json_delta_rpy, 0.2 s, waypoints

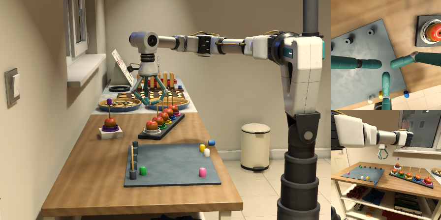R 583 -240 972, 0 0 -100, -77 -64 0, 17, tips 0 -15 167, 13 8 167, -13 8 167. Base. Camera 571 1597 1379, -3 -98 -22, -100 3 -1

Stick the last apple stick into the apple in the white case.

{"arm": {"position": {"x": 11.8, "y": 74.5, "z": -0.4}, "rotation": {"roll": 0.2, "pitch": -0.1, "yaw": 0.0}, "thumb": {"thumb_x": 0.0, "thumb_y": -0.1, "thumb_z": 0.1}, "index": {"index_x": 0.0, "index_y": -0.1, "index_z": -0.5}, "middle": {"middle_x": -0.3, "middle_y": -0.1, "middle_z": -0.2}}, "base": {"forward": 0.1, "left": 0.2, "turn_left": 0.0}}
